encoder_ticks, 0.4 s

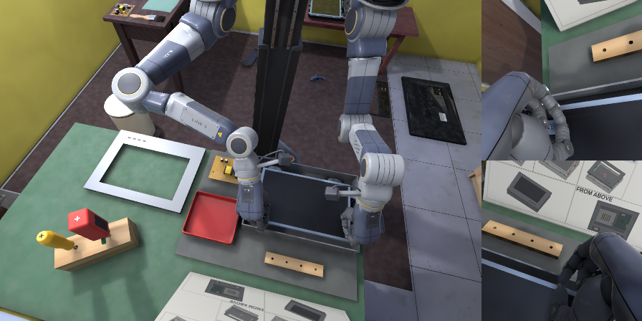R joints 33 73 -102 96 35 -54 100, 544 -24 914, 6 42 -90, 98 -17 -2, 0, tips 17 35 106, 19 54 108, 7 44 66, -10 41 60, -21 40 54. L joints 9 38 -17 84 2 -99 23, 556 192 913, -24 -6 -97, -94 -25 25, 0, tips 17 -38 107, 19 -52 108, 7 -44 67, -9 -41 59, -21 -40 54. Torso joints 601. Base. Camera 760 -86 1576, -52 -3 -86, -8 100 1
2422,2881,891,3136,2443,1433,3185,0,17,35,106,19,54,108,7,44,66,-10,41,60,-21,40,54,2150,2482,1851,2999,2072,922,2307,0,17,-38,107,19,-52,108,7,-44,67,-9,-41,59,-21,-40,54,601,0,0,2048

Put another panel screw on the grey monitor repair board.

2401,2880,893,2931,2646,1734,2986,0,18,38,105,20,50,106,6,44,66,-10,41,59,-21,40,53,2089,2617,1877,2759,2033,983,2459,0,18,-42,105,20,-48,106,7,-44,67,-10,-41,59,-21,-40,54,601,0,0,2048
